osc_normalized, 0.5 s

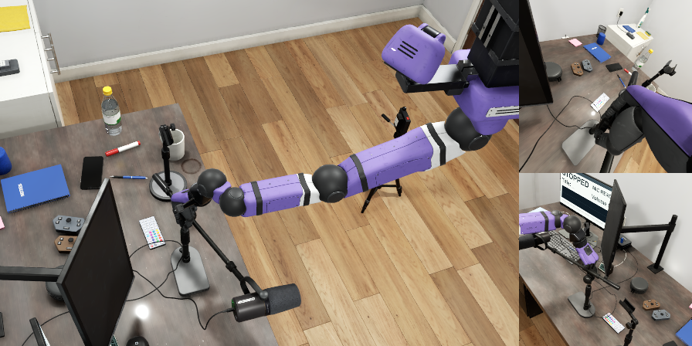R 722 -62 1045, 6 26 -96, 46 -86 -21, 5, tips 15 30 121, 16 64 123, 7 35 83, -9 31 76, -17 32 67. Base. Camera 777 885 2415, -17 -62 -77, -98 18 7

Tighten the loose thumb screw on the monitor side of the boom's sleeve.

[0.005, 0.005, -0.002, -0.271, -0.149, -0.001, 1.00, 0.000, 0.011, -0.008, -0.002, -0.014, -0.007, 0.000, -0.010, -0.042, 0.002, -0.011, -0.037, 0.006, -0.001, -0.042, 0.000, 0.000, 0.000]
